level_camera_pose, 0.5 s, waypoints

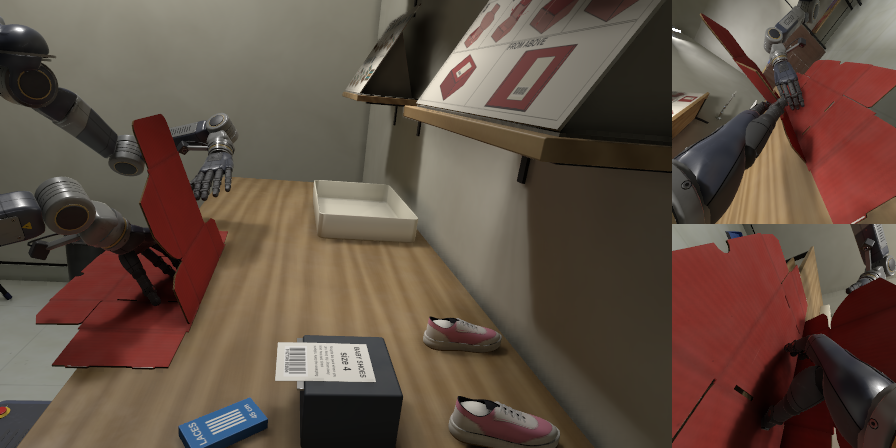R -287 379 749, 54 84 6, -5 -4 100, 96, tips 14 -13 123, 23 107 124, 4 106 125, -13 107 122, -28 104 102. L -264 303 1015, 21 93 -29, 4 29 96, 31, tips 58 -102 77, 23 -142 98, 5 -153 102, -18 -145 98, -39 -121 88. Base. Camera 1193, 3 30 95, 100 -9 0
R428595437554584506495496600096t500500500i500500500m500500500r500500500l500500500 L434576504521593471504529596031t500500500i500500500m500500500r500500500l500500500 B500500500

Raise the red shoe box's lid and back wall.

R428598437553585504496498600089t516512503i505499500 L434576503520593470505529595029t495496496i507496495l500500499
